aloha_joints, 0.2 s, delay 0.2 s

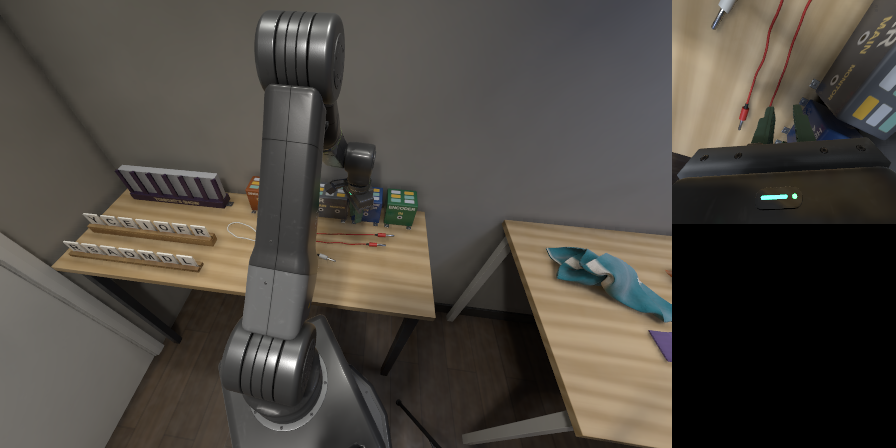R joints 38 46 89 1 44 53, 416 -353 81, 2 0 -100, 100 -3 2, 24. Torso joints 462. Camera -98 -36 721, 60 -29 -75, -43 -90 0
[0.658, 0.803, 1.558, 0.023, 0.762, 0.929, 0.22, 0.462]

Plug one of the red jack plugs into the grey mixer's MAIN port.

[0.827, 0.830, 1.516, 0.009, 0.766, 1.178, 0.22, 0.462]
